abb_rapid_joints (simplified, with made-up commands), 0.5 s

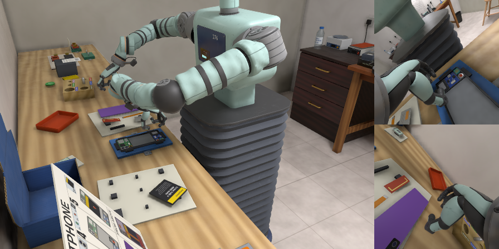R joints 7 79 -15 134 66 -77 76, 389 -331 100, -1 0 -100, 100 0 -1, 25, tips 13 13 91, 14 64 92, 5 37 62. L joints 76 12 -80 80 145 -114 -60, 305 -35 36, 1 14 -99, 100 -2 0, 20, tips 14 -17 91, 14 -62 92, 6 -37 62. Torso joints 289. Base. Camera 625 878 585, -39 -78 -49, -89 45 -1
T_ROB_R: MoveAbsJ [7.2,79.2,-14.9,133.8,65.9,-77.0,76.2], v10, fine, tool0;
T_ROB_R: g_MoveTo 24.5;
T_ROB_R: Set_thumb [12.9,13.5,90.7];
T_ROB_R: Set_index [13.7,64.4,91.5];
T_ROB_R: Set_middle [5.1,36.7,62.2];
T_ROB_L: MoveAbsJ [76.1,12.2,-80.2,79.7,145.1,-114.2,-59.7], v10, fine, tool0;
T_ROB_L: g_MoveTo 19.9;
T_ROB_L: Set_thumb [13.6,-16.7,90.5];
T_ROB_L: Set_index [13.8,-61.9,91.7];
T_ROB_L: Set_middle [5.6,-36.6,61.8];
Set_torso [288.9];
Set_base [0.0,0.0,0.0];

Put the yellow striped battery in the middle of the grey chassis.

T_ROB_R: MoveAbsJ [7.0,79.3,-14.8,133.7,65.8,-76.7,76.1], v10, fine, tool0;
T_ROB_R: g_MoveTo 24.6;
T_ROB_R: Set_thumb [12.9,13.4,90.8];
T_ROB_R: Set_index [13.4,64.6,92.3];
T_ROB_R: Set_middle [5.8,36.7,62.3];
T_ROB_L: MoveAbsJ [68.4,38.2,-72.3,99.8,138.6,-96.7,-48.0], v300, fine, tool0;
T_ROB_L: g_MoveTo 20.1;
T_ROB_L: Set_thumb [13.4,-16.7,90.5];
T_ROB_L: Set_index [13.3,-61.3,91.7];
